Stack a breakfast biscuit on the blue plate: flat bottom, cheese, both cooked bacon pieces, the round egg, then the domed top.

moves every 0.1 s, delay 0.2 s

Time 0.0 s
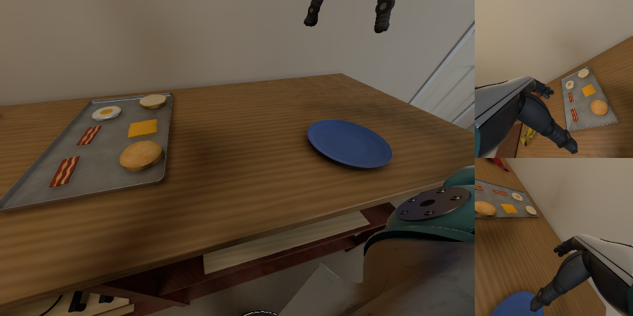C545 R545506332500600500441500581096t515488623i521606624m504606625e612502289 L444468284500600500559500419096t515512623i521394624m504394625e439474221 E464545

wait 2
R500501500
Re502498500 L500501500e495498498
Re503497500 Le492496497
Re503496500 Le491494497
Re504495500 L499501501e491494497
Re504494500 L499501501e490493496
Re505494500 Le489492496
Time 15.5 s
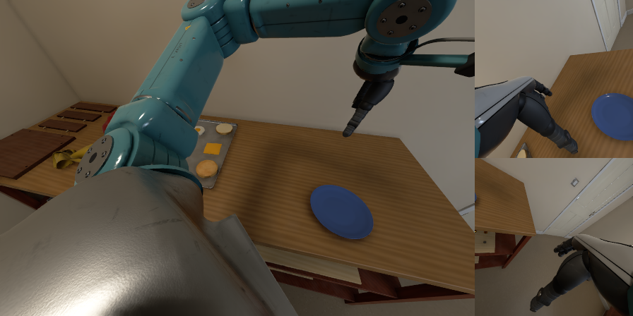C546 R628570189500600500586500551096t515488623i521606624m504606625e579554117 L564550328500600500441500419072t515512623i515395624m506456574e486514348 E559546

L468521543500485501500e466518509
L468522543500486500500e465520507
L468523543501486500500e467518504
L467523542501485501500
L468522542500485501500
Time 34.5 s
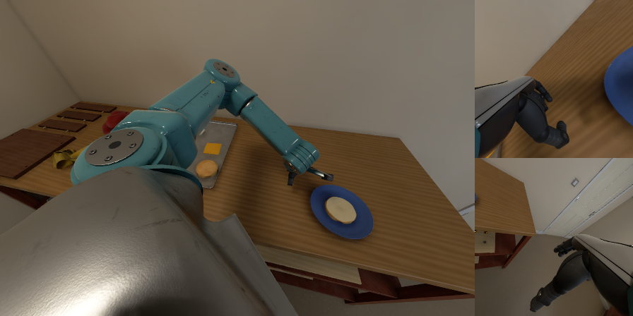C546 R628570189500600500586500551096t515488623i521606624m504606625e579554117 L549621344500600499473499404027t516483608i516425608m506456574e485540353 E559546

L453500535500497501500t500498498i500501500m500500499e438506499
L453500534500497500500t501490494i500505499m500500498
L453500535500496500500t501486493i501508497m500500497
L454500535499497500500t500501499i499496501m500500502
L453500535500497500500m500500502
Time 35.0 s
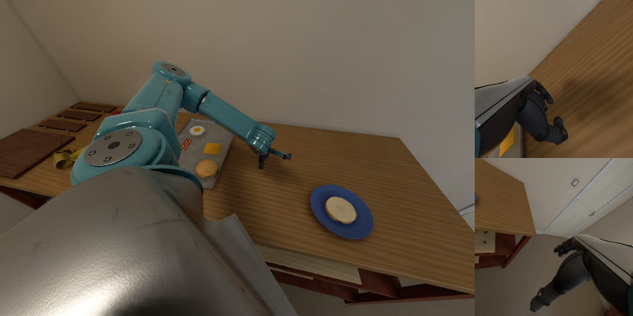C546 R628570189500600500586500551096t515488623i521606624m504606625e579554117 L524620362500600498479498402013t516474605i518434605m506456571e453542352 E559546

L453499535500497500500t500508502
L453499534500497501500m500500501
L453500534500497501500
L453500535500497500500e470504478
L453500535500497500500e474504480
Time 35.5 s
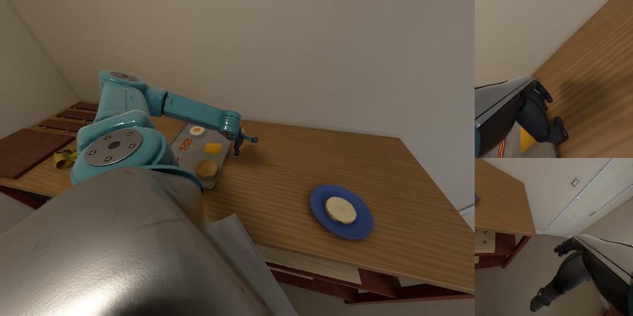C546 R628570189500600500586500551096t515488623i521606624m504606625e579554117 L500620381499600498484497401023t517479606i516426607m506457574e430544342 E559546

L454500534500497500500e479503483
L456500533500497500500e484501486
L463500528
L472499522
L483499512
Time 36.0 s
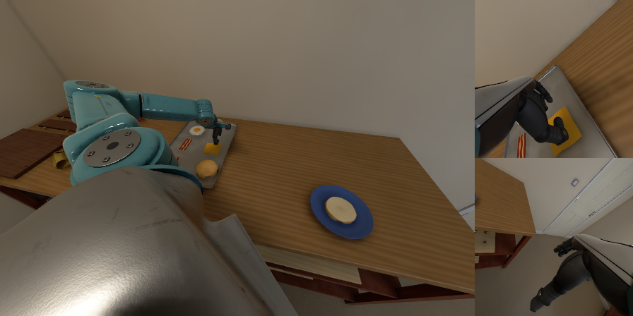C546 R628570189500600500586500551096t515488623i521606624m504606625e579554117 L477620398500600497488497401023t517479606i516426607m506457574e419545334 E559546

hold
hold
hold
hold
L500513500
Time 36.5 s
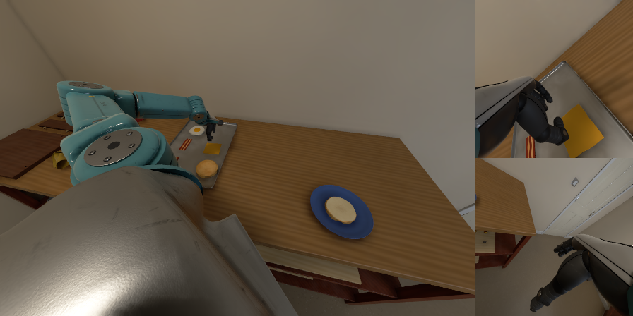C546 R628570189500600500586500551096t515488623i521606624m504606625e579554117 L473620401500600497488497401023t517479606i516426607m506457574e418544333 E559546

L499526499500501500500
L499531499
L499528499
L500522500
L500516500
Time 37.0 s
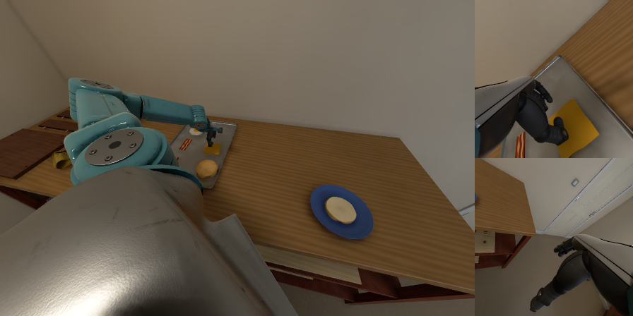C546 R628570189500600500586500551096t515488623i521606624m504606625e579554117 L473631400500600497487497401023t517479606i516426607m506457574e422545336 E559546

L500509500
hold
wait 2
Lt500498501i500502501
Lt501495501i501504501
Li501505500
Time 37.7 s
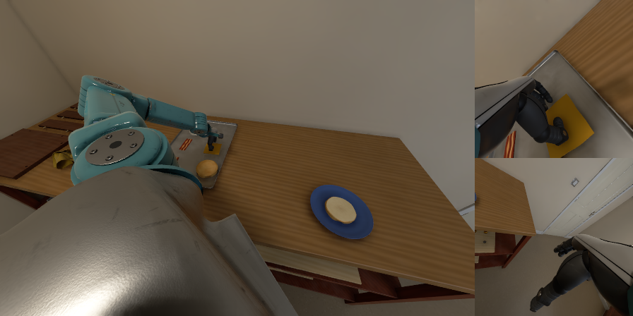C546 R628570189500600500586500551096t515488623i521606624m504606625e579554118 L473635401500600497487497401023t516479606i517427607m506457574e424545338 E559546

Lt501496500i501505500
Li500505500
Li500505500
Lt500497500i500505500
Lt501496500i501505500
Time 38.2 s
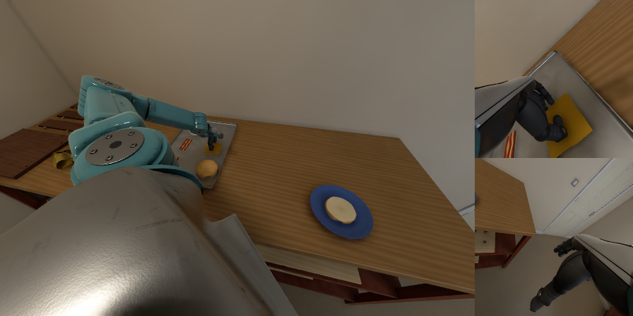C546 R628570189500600500586500551096t515488623i521606624m504606625e579554118 L473635401500600497487497401015t517476606i517434608m506457574e424545338 E559546

Lt501500500i501505500
Li500505500
Lt500502500i500505500
Li501505500
Li501505500
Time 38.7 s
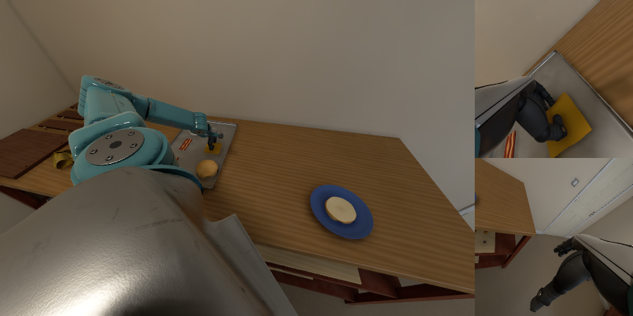C546 R628570189500600500586500551096t515488623i521606624m504606625e579554117 L473635401500600497487497401011t517475606i518441608m506457574e424545338 E559546

Li500505500
Li500505500
Li500505500
hold
Li501505499
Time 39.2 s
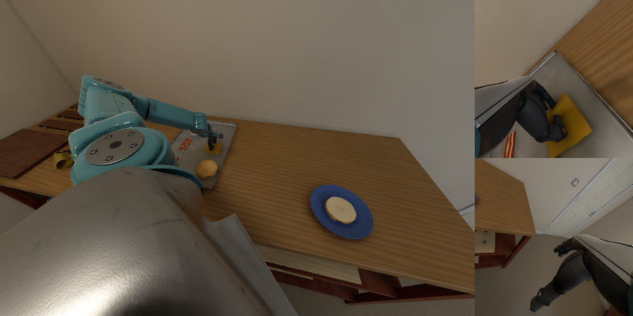C546 R628570189500600500586500551096t515488623i521606624m504606625e579554117 L473635401500600497487497401008t517475606i519448608m506457574e424545338 E559546

Lt500498500i500501499
Lt501496500i501503498m500500497
Lt501495500i501503498
L499501500m500500497
Lt500496500i500504498m500500497
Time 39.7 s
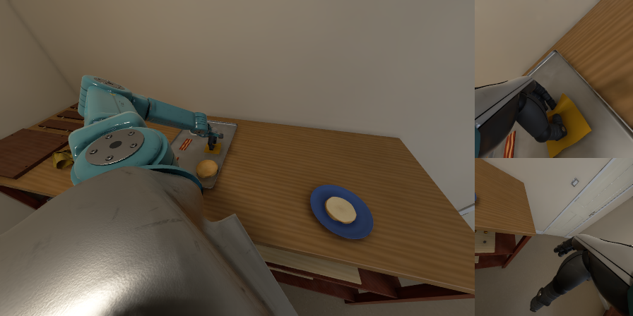C546 R628570189500600500586500551096t515488623i521606624m504606625e579554118 L473635401500600497487497401003t517472606i520451607m506457572e424545338 E559546

Lt500497499m500500497
Lt500497499i500505497m500500497
L499499500t500497499m500500497
L499495500m500500497
L500491500m500500497
